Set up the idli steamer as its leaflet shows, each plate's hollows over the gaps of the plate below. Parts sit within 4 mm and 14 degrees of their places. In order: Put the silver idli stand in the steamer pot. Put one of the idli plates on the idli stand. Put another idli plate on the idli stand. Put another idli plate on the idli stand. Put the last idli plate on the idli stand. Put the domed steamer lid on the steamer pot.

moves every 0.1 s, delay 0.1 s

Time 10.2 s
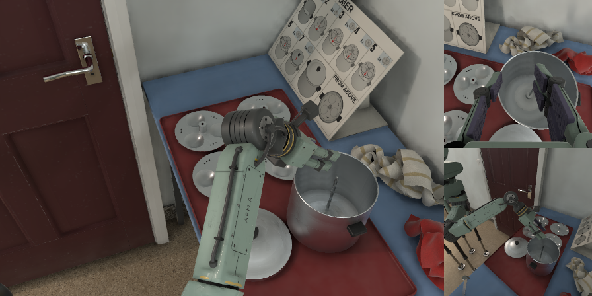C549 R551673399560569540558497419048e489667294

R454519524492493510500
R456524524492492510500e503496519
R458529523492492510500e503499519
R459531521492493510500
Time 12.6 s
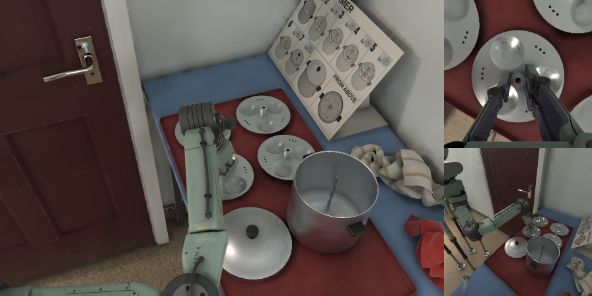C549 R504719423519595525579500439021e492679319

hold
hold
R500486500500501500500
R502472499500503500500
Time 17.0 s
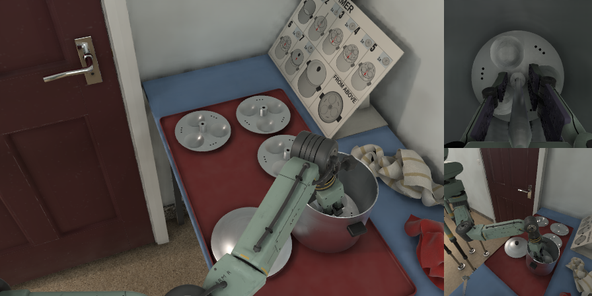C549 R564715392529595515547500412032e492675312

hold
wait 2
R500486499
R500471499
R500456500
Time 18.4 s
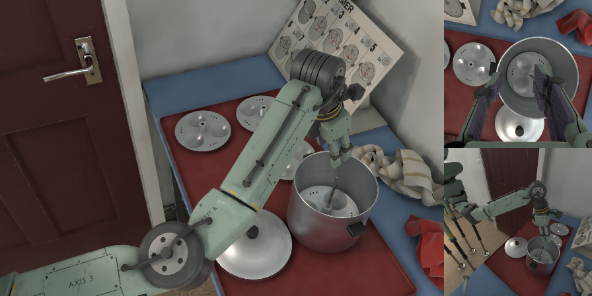C549 R559673404529594519553501415048e488653328

R482516548502494497500e499506520
R484527543502494498500e500515514
R485536539502493498500e503521511
R487542534502493498500e504524506
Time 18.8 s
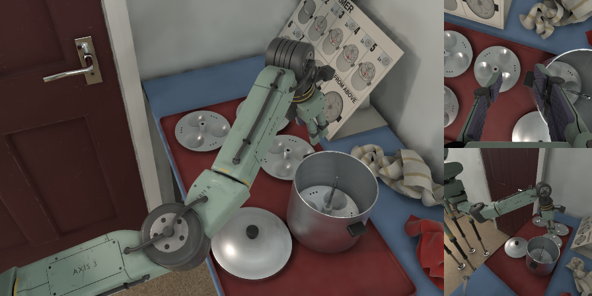C549 R551682424530592523560500420048e487655337

R489545528502494498500e504526502
R491548522502494498500e505528500
R493549519502494498500e504528498
R495539513502495498500
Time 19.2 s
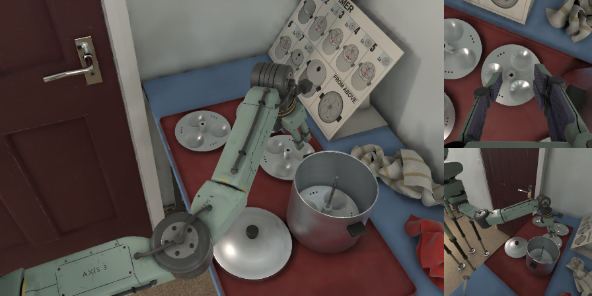C549 R547701435531591528568500426048e489666339

R496529508501496498500
R499513503501498499500
hold
hold
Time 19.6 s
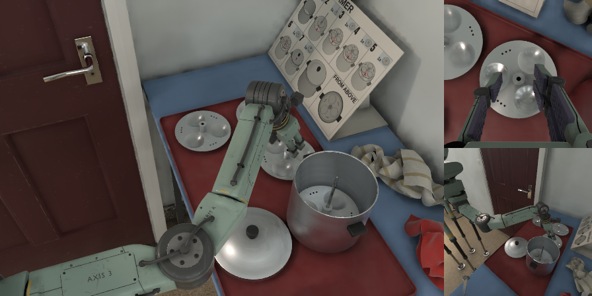C549 R545712438531590531571500429048e489674339

R500500500
R500502500
R501508500
R501514500
R501517500
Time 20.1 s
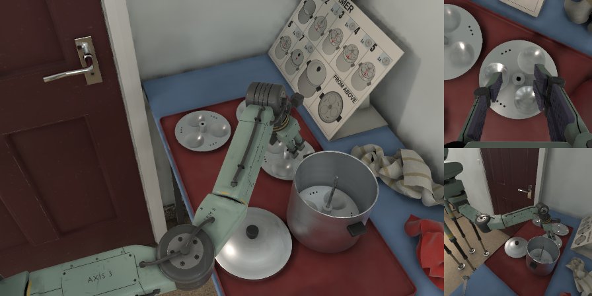C549 R545713438531590531571500430048e490675338

R500515500500500500460
R500510499500500500460
R500504500500500500460
R500502500500500500460
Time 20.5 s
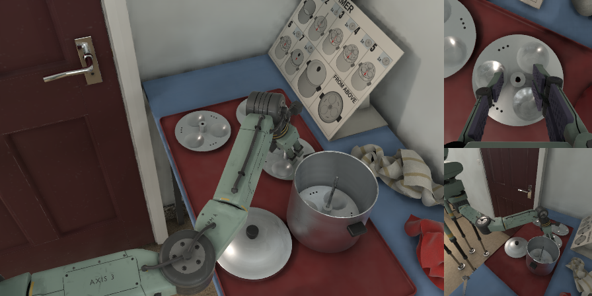C549 R546719438531590531571500429040e490678338

hold
hold
hold
R499487501500501500500
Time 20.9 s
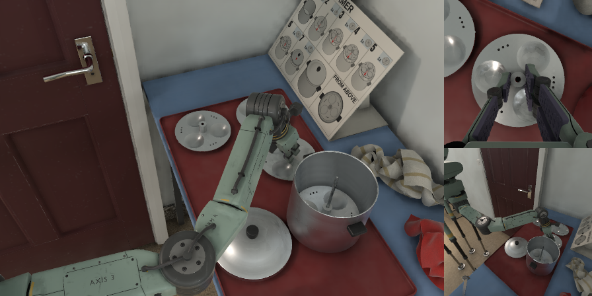C549 R546719438531590531571500429021e490678338

R498472503500502500500
R498456504500504500500e496474509
R498448504500505500500e495468514
R499445503500506500500e492468514
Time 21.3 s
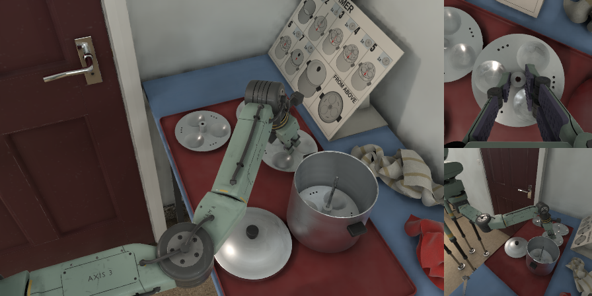C549 R545712439532590531569500428021e489672340

R500445500500506500500e491469514
R502447495500506500500e491471511
R504447488500506499500e492469505
R508455477500506499500
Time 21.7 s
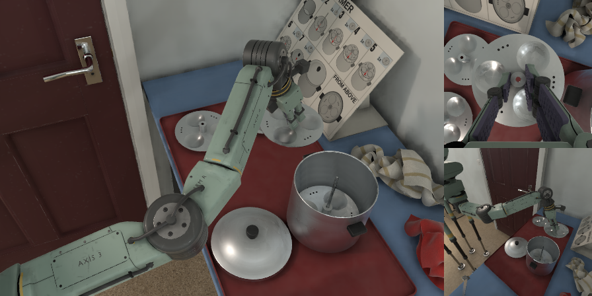C549 R545686439534590528562501422021e485659346

R513465465500506500500
R518480456500506501500
R519494450499506500500
R519505449499505500500
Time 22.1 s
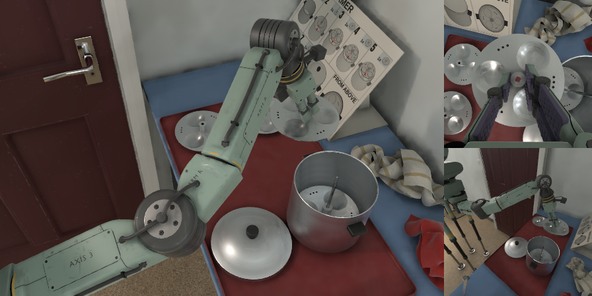C549 R550671426537590525555500416021e485652339

R519510449500505500500e509506458
R519511450500506501500
R518510452500506500500
R515507461500505500500
